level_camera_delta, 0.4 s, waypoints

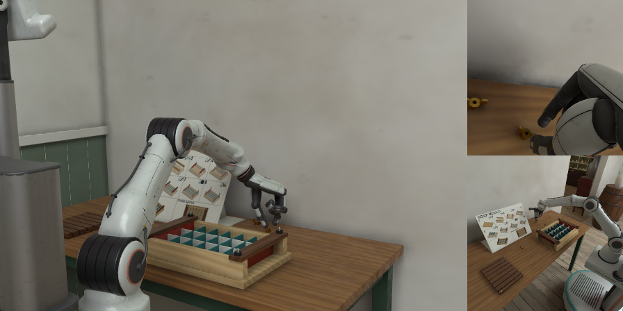R 119 514 1714, 8 100 3, 94 -8 33, 4, tips 22 48 177, 23 84 178, 9 62 106, -14 57 94, -31 56 85. Base. Camera 558, 0 16 99, 100 2 0

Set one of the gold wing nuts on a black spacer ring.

R501520500500501499501t500500501i500501501m500500500r499500500l501500500 B500500500
